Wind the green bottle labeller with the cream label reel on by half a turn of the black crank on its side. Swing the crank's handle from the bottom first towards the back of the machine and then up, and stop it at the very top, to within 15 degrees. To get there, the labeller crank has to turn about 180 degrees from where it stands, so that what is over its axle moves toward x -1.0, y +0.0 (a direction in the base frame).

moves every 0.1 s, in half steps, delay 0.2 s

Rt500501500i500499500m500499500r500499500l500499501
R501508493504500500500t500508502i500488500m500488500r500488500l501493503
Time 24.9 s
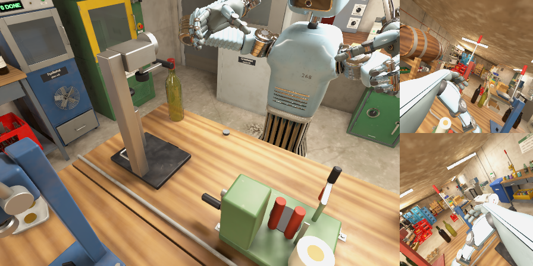C539 R515542411530533410405505470108t516523626i525655627m507655627r489656622l472656603e490564504 L580545364410544498504513599108t516477626i525345627m507345627r489344622l472344603e674582381

R503520481512498502500t500510502i500488500l500491503
R506536465519496503500t500511500i500488500m500488500r500488500l500489501 L500500500
R509550453525494503500t500511499i500488500m500488500r500488500l500489499
R507562441529492503500t500510499i500488500m500488500r500488500l500489499
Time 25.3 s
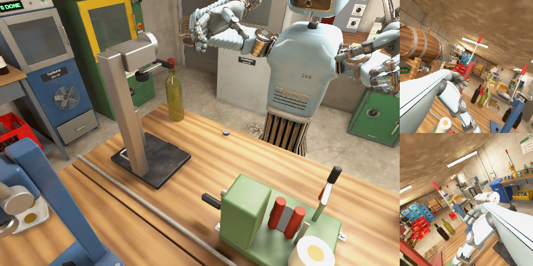C539 R516545408531538413405506469097t516531628i525644627m507644627r489645622l473647607e490564502 L580545364410544498504513599108t516477626i525345627m507345627r489344622l472344603e674582381

R506572433531490503500t500508499i500488500m500488500r500488500l500489500
R504578429529490501500t500507499i500488500m500488500r500488500l500488500
R504580429528490500500t500510500i500495500m500495500r500495500l500495500
R500580429525488498500t500512500i500495500m500495500r500495500l500496500e509524458
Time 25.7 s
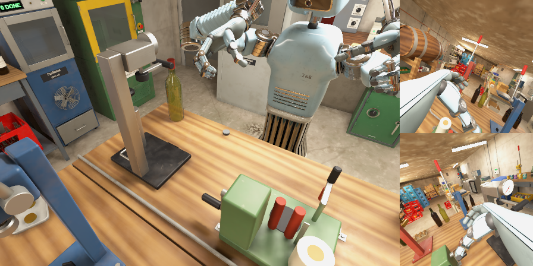C539 R517560395535557426407511465071t516542628i525629627m506629627r489630622l473632606e491567490 L580545364410544498504513599108t516477626i525345627m507345627r489344622l472344603e673582381

R495580429520486496500t500508500i500499500m500499500l500498500e509528464
R491582430517484495500t500505501i500493500m500495500e509534468
R488584434515482494500t500503500i500499500m500499500
R485584435510482492500t500509500i500494500m500497500
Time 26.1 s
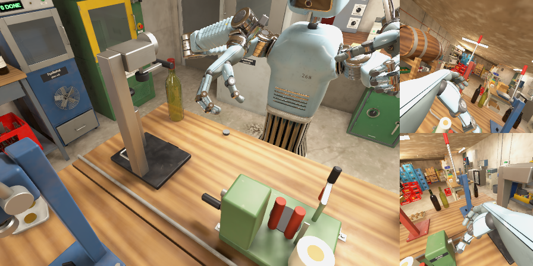C539 R518579379543569442411520458054t516553628i525623627m506624627r489623622l473626606e494572480 L580545364410544498504513599108t516477626i525345627m507345627r489344622l472344603e673582381

R482586434507482491500t500502499i500502500m500501500
R477588438503480490500
R474588441501478491500
R468590446498476490500
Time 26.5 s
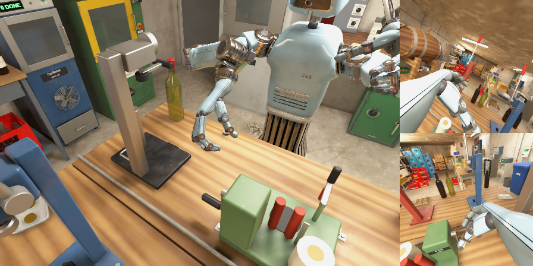C539 R515598365556570455420530447046t516558628i525620627m506622627r489623622l473626606e496581474 L580545364410544498504513599108t516477626i525345627m507345627r489344622l472344603e673582381

R463592450496476491500t500499500
R457594463494478491500e513544490
R451594479493478492500
R447586497493482494500
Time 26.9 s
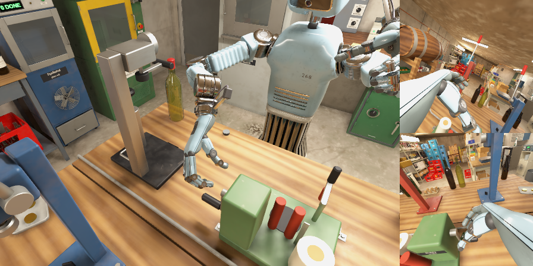C539 R508621353570565469436535431049t516557628i525622627m506622627r489623622l473626606e500594469 L580545364410544498504513599108t516477626i525345627m507345627r489344622l472344603e673582381

R451572518494490496500
R460552529495496498500
R470536532497498499500
R482522525
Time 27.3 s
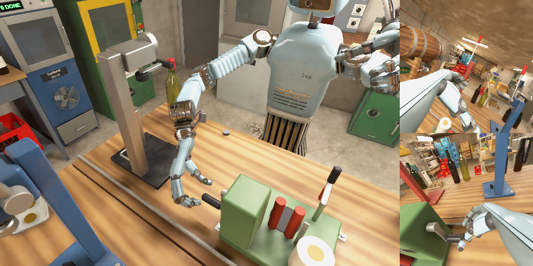C539 R499636355575561474445535424049t516556628i525622627m506622627r489623622l473626606e502601469 L580545364410544498504513599108t516477626i525345627m507345627r489344622l472344603e673582381

R490512517
R494504511
hold
hold
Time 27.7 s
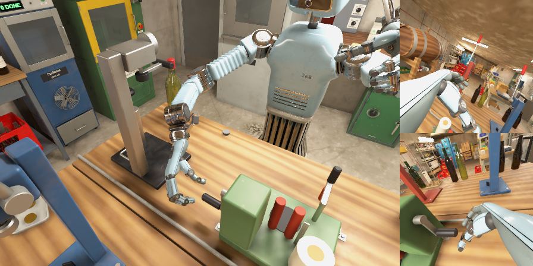C539 R495640360575560474446534423049t516556628i525622627m506622627r489623622l473626606e500605474 L580545364410544498504513599108t516477626i525345627m507345627r489344622l472344603e673582381

R502502499t500501500i500499500m500499500r500499500l500499500
R511504496t500505500i500495500m500495500r500495500l500495500
R520508490
R528512484t500505499i500495500m500495500r500495500l500495500
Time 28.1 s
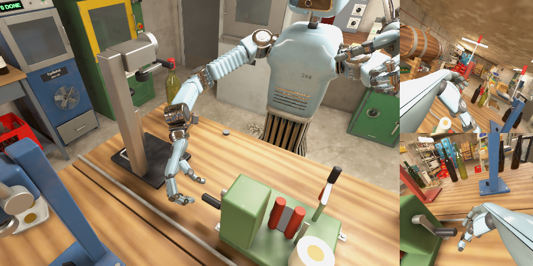C539 R495641360575560474446535424048t516557628i525621627m506622627r489623622l473625606e500605475 L580545364410544498504513599108t516477626i525345627m507345627r489344622l472344603e673582381

R535514480t500503499i500496500m500496500r500496500l500496500
R539514478t500501500i500498500m500499500
R537512479t500510499i499492499m500495499
R529508482t500501500i500499500m500499500
